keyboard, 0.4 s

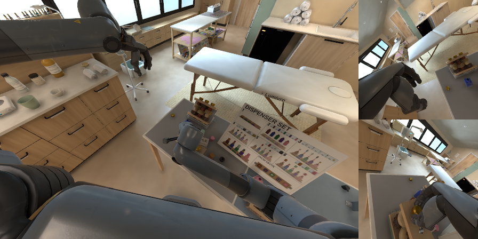R 20 549 305, -1 100 0, 0 0 100, 21, tips 16 28 123, 25 65 124, 6 65 124, -13 42 57. L -157 282 491, 0 100 0, -41 0 -91, 41, tips 17 -18 123, 26 -75 124, 6 -75 124, -13 -40 67. Base. Camera 1575, 0 79 61, 100 0 0

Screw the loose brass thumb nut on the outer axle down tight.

R> d1 r1 w1 e24 x1 thumb -2 -13 3 index 0 7 1 middle 0 7 2 ring 0 -1 0 L> x1
